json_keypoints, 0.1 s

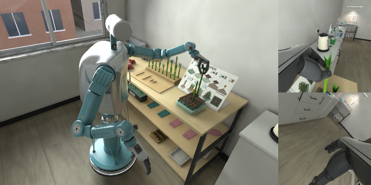R 324 -502 58, 0 -1 -100, 82 -58 0, 96, tips 15 -12 123, 21 106 124, 4 106 125. L 674 103 312, -3 -69 -72, -100 8 -4, 0, tips 16 -38 124, 16 -59 125, 7 -45 62. Base. Camera 372 -1024 879, -10 81 -57, 99 14 2
{"right": {"points": [324.0, -501.1, 177.8, 276.2, -468.4, 57.8, 370.8, -535.5, 57.9], "thumb": [15.0, -12.1, 123.1], "index": [21.2, 105.7, 124.2], "middle": [4.0, 106.3, 125.3]}, "left": {"points": [678.1, 185.9, 399.1, 664.5, 103.9, 312.1, 684.4, 102.3, 312.8], "thumb": [15.6, -37.6, 124.1], "index": [15.8, -59.3, 124.9], "middle": [6.9, -44.9, 62.5]}, "base": [0.0, 0.0, 0.000]}

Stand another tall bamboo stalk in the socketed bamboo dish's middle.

{"right": {"thumb": [15.0, -12.0, 123.1], "index": [21.2, 105.6, 124.3]}, "left": {"points": [678.4, 186.4, 395.9, 664.7, 104.3, 308.8, 684.9, 102.7, 309.6], "thumb": [16.7, -47.5, 120.7], "index": [17.5, -50.5, 121.9], "middle": [6.9, -44.9, 62.4]}}
